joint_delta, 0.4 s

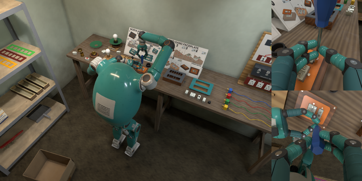R joints 132 36 -92 92 117 -80 137, 435 38 1037, 1 -1 -100, 51 -86 1, 14, tips 0 -16 145, 12 13 146, -12 16 146. L joints 27 43 -19 127 70 -45 67, 437 47 914, 40 -85 -34, -91 -42 -1, 0, tips 0 12 144, 12 -7 147, -12 -3 146. Torso joints 445. Base. Camera -871 -680 2171, 58 35 -73, 51 -86 0

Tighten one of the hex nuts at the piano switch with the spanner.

R500499500499500501501486t500510496i500498500m500485494 L502497497500498499501544t500524501i500470498m500471500
